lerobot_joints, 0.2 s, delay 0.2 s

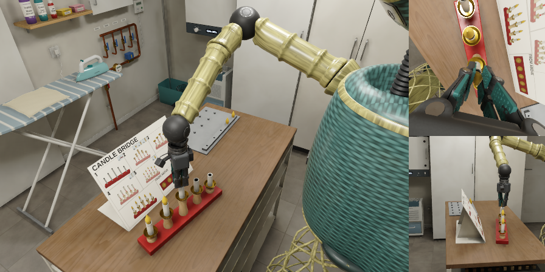R joints 110 9 62 109 -77 -61 -139, 588 152 213, 0 1 -100, 77 -64 0, 15. Torso joints 805. Base. Camera 142 716 947, 42 -69 -60, -86 -51 -1
{"j1.pos": 110.5, "j2.pos": 9.3, "j3.pos": 62.0, "j4.pos": 109.1, "j5.pos": -77.1, "j6.pos": -61.0, "j7.pos": -138.7, "grip.pos": 13, "t1.pos": 804.7, "forward.pos": 0.0, "left.pos": 0.0, "turn_left.pos": 0.0}

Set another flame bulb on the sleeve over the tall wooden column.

{"j1.pos": 114.0, "j2.pos": 7.4, "j3.pos": 58.1, "j4.pos": 109.1, "j5.pos": -73.6, "j6.pos": -56.3, "j7.pos": -90.7, "grip.pos": 0, "t1.pos": 804.4, "forward.pos": 0.0, "left.pos": 0.0, "turn_left.pos": 0.0}
